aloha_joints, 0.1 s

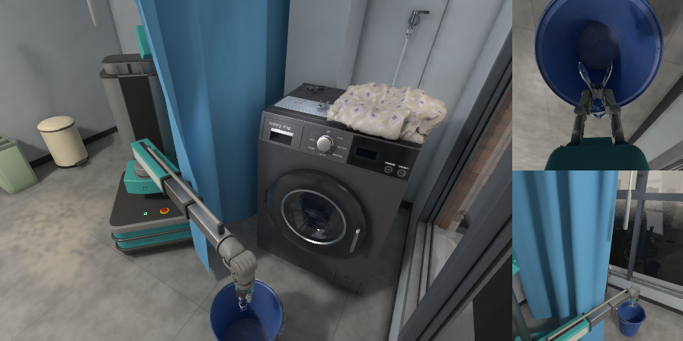R joints -25 181 205 0 -90 -125, 838 360 357, 0 0 -100, 50 87 0, 17. Torso joints 52. Camera 1363 263 1292, -79 20 -57, 24 97 1
[-0.429, 0.181, 0.205, -0.004, -1.568, -2.187, 0.24, 0.052]

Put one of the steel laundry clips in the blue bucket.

[-0.429, 0.181, 0.205, -0.004, -1.568, -2.187, 0.20, 0.025]
